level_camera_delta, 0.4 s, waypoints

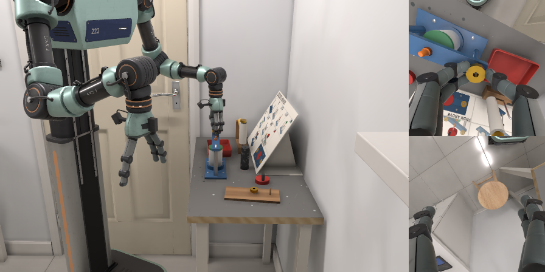R -152 379 821, 0 100 0, 45 0 89, 126, tips 0 -75 146, 12 74 147, -12 74 147. L 48 518 1521, 0 100 0, -32 0 95, 21, tips 0 20 145, 12 -18 146, -12 -18 146. Base. Camera 672, 0 34 94, 100 0 0

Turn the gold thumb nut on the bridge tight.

R500500500500500500500 L502500500500604500486t500488496i500509497m500510497 B500500500
